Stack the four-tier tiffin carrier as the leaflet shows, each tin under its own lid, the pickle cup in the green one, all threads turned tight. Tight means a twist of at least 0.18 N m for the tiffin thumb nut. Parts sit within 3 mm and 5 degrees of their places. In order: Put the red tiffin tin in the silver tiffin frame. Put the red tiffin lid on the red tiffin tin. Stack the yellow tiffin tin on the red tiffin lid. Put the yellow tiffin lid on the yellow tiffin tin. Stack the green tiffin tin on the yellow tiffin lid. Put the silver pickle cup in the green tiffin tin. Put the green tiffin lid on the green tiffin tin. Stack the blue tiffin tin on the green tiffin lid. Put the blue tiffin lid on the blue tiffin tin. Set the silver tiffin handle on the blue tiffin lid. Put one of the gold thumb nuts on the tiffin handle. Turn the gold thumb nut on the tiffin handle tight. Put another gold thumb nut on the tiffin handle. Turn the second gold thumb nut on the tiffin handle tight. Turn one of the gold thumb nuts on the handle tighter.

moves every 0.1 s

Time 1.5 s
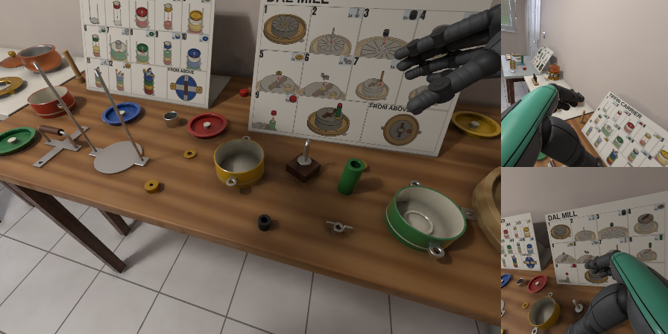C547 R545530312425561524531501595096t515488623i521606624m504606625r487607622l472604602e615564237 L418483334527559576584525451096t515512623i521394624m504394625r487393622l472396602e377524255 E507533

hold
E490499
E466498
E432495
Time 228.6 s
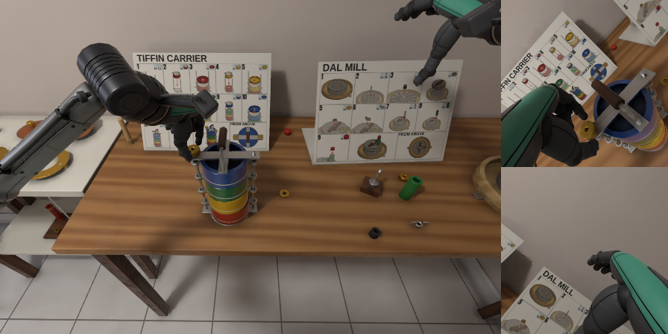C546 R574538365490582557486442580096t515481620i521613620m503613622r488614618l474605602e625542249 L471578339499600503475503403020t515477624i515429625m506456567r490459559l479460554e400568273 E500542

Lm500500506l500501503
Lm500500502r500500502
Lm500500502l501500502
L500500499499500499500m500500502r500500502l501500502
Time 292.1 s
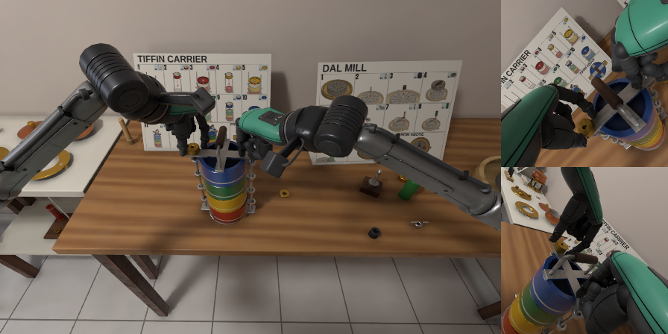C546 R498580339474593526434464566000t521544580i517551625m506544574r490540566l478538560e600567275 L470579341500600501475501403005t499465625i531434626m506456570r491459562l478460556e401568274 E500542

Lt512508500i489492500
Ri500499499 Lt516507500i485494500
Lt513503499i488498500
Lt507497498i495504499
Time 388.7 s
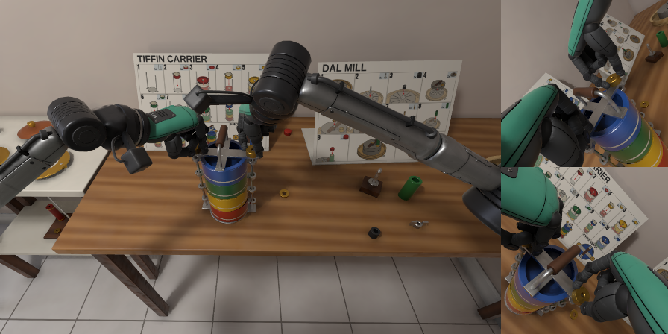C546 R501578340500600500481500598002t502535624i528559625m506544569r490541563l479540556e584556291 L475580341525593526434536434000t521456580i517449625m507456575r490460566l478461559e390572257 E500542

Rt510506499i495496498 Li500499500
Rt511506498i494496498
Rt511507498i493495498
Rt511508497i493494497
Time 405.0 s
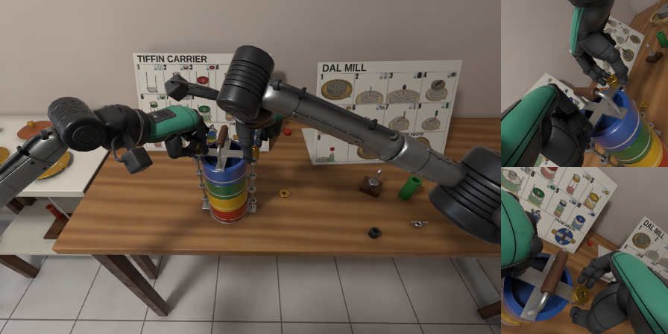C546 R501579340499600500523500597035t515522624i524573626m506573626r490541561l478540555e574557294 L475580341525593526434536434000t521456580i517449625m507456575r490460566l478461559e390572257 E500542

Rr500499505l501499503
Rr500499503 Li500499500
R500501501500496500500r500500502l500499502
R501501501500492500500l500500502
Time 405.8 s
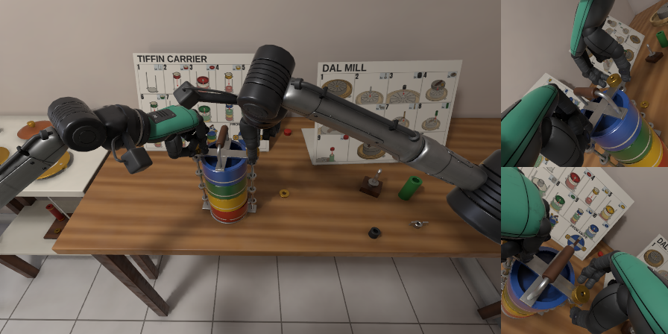C546 R502579340500600500498500600036t515522624i524573626m506573626r490540566l479539559e580557292 L475580341525593526434536434000t521456580i517449625m507456575r490460566l478461559e390572257 E500542

R500501501500480500500
R500501501500481500500
R500500502500483500500
R500500502499485500500
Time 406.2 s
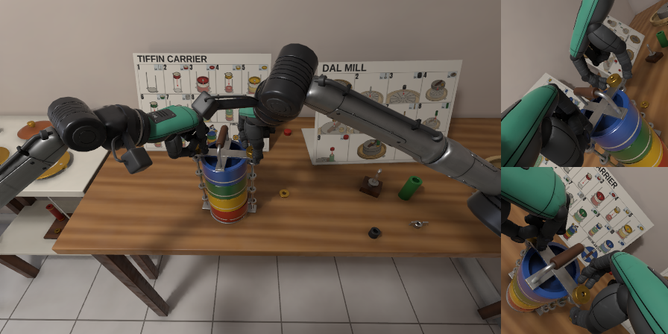C546 R502579340501600500470500595036t515522624i524573626m506573626r490540566l479539559e586557290 L475580341525593526434536434000t521456580i517449625m507456575r490460566l478461559e390572257 E500542

R500501501499488500500
R500501501500492501500
hold
hold
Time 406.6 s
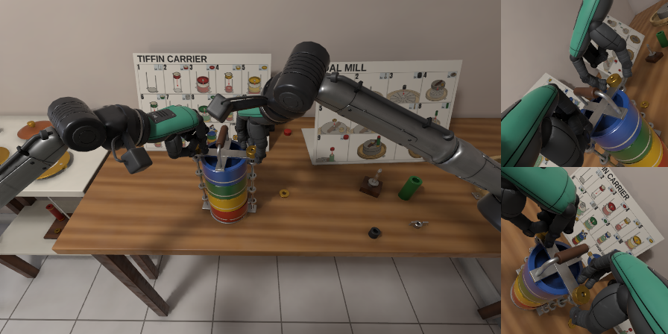C546 R502579340500600500458500591036t515522624i524573626m506573626r490540566l479539559e588557289 L475580341525593526434536434000t521456580i517449625m507456575r490460566l478461559e390572257 E500542

R500500502499500500500t500502501i500496500m500497500
Rt500504501i500494500m500494500
Rt500504500i500494500
Rt500506500i500494500m500494500
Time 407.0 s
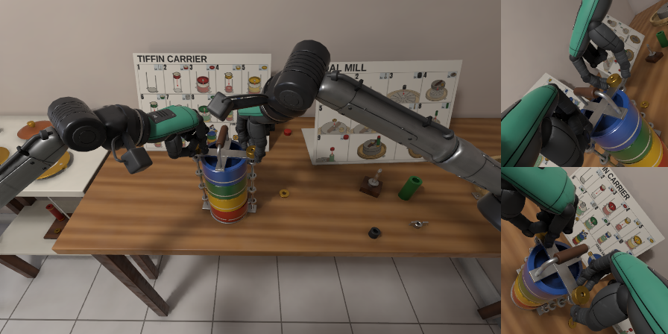C546 R502579340500600500458500591029t515524625i524569626m506568626r490540566l479539559e588557289 L475580341525593526434536434000t521456580i517449625m507456575r490460566l478461559e390572257 E500542

Rt500506500i500499500m500494500
Rt500505500m500499500
Rt500501499i500497499m500498499
Rt501511497i499491498m500492497r500500499l500501499
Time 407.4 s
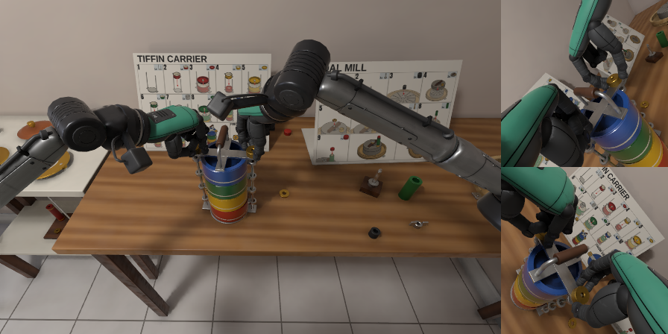C546 R502579340500600500458500591022t515529625i524567626m506566626r490540566l479539559e588557289 L475580341525593526434536434000t521456580i517449625m507456575r490460566l478461559e390572257 E500542

Rt502521492i498486496m500487494r500500497l501501498
Rt503528489i498484495m499483493l501500497
Rm499484493r500500497l501500497
Rt502520493i498490497m499488495r500500497
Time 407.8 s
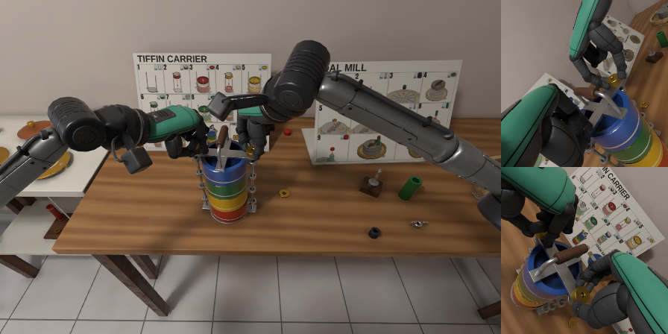C546 R502579340500600500458500591017t515531624i524563625m506564625r490540563l479539556e588557289 L475580341525593526434536434000t521456580i517449625m507456575r490460566l478461559e390572257 E500542

Rt502519493r500500497l500500498
Rr500500497l500500498
Rt502519494l500501498
R500501501500501500500t503523491i498488496m500487494r500501497l500501498 Li499499500
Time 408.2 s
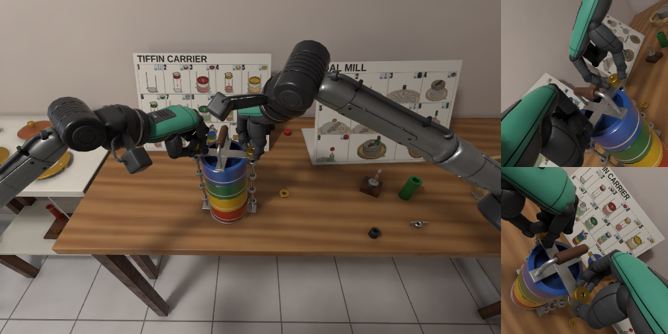C546 R502579340500600500458500591018t515531624i524564625m505564625r490540559l479540553e588557289 L475580341525593526434536434000t521456580i517449625m507456575r490460566l478461559e390572257 E500542

R500501500500505500500t503526490i498487496m500485494l500501498
R500501500500509499500t504527489i498486495m500485493e497497503
R500501501500511499500m500484493r499501499l500501499
R500500501500511500500
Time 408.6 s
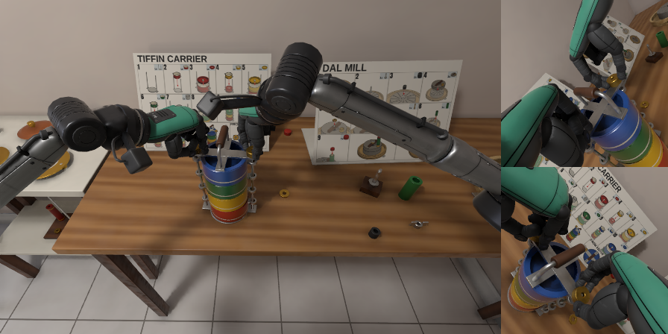C546 R502579340500600500468500595017t514531624i524563625m506564625r490541557l478541552e587556290 L475580341525593526434536434000t521456580i517449625m507456575r490460566l478461559e390572257 E500542

R500500501499511500500
R500500501500512500500r500501499
R500500501500512499500
R500500501500512499500
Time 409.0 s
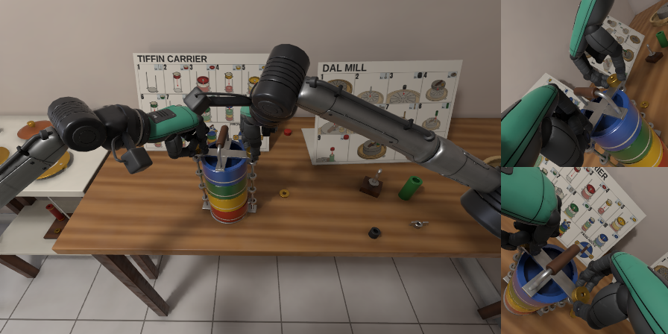C546 R502579340500600500486500599017t514531624i524563625m506564625r490542556l478541551e583557291 L475580341525593526434536434000t521456580i517449625m507456575r490460566l478461559e390572257 E500542

R501500501500512500500
R501500500500511500500
R501500500499511500500
R501500501499512499500 Li499500499
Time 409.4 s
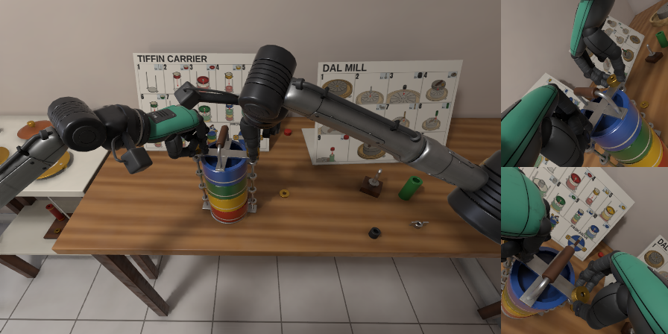C546 R502579340500600500503500600017t514532624i524563625m506565626r490542556l478541551e580557292 L475580341526593525434536434000t521456580i517449625m507456575r490460566l478461559e390572257 E500542

R501500501500512499500
R501500500500511500500
R501500500500511500500
R501500501500511500500
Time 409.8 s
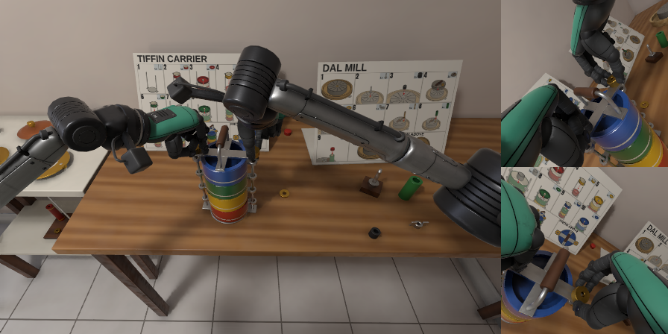C546 R502579340500600500519500598017t515532624i524564625m506564625r490542556l478541551e576557293 L475580341526593526434536434000t521456580i517449625m507456575r490460566l478461559e390572256 E500542

R501500500500507500500
R501500500499503499500
hold
Rt505526490i497485495
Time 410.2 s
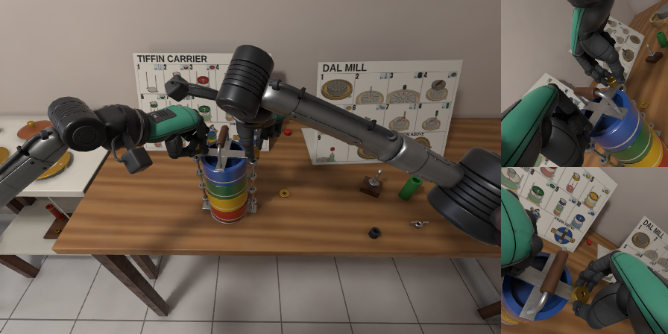C546 R502579340501600500523500597017t515532624i524564625m506564625r490542556l478541551e574557294 L475580341526593526434536434000t521456580i517449625m507456575r490460566l478461559e390572256 E500542

R500500501500500500500
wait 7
Rt505526490i497486495m499485493
Rt502513496i499493498m500493497 Li500499500
Rt500499500i501500500m501500500
Ri500501500m500501500
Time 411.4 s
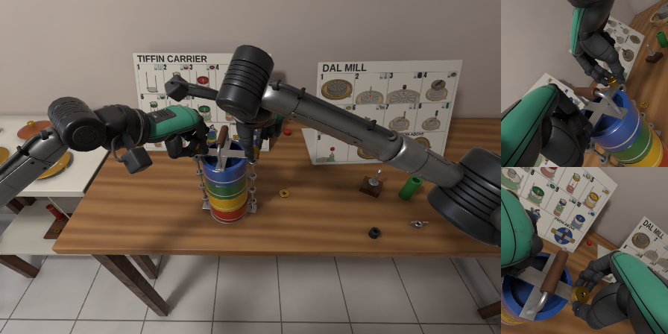C546 R502579340501600500523500597019t515530624i525564625m507565626r490542556l478541551e574557294 L475580341525593526434536434000t521456580i517449625m507456575r490460566l478461559e390572257 E500542

Rt500499500i499502500m500501500
Rt500499500i499502500m500502500
Rt500497500i500503500m500503500
Rt500492500i500507500m500507499r500498503l500499503
Rm500505499r500498506
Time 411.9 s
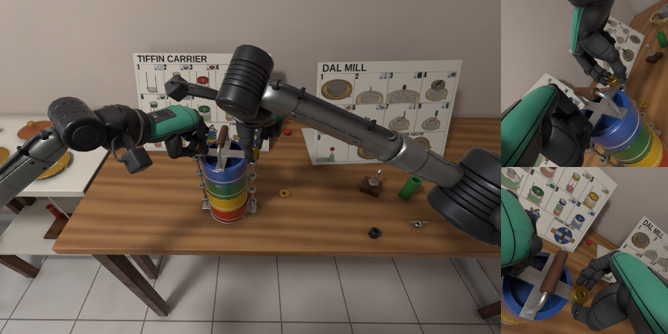C546 R502579340501600500523500597029t515526624i525569626m506570626r490542557l478541552e574557294 L475580341525593526434536434000t521456580i517449625m507456575r490460566l478461559e390572257 E500542

Ri499503500m500502500r500500505l501497504
Rr500500503l501499504
Rr500500502l501499504
Rr500500502l500501503
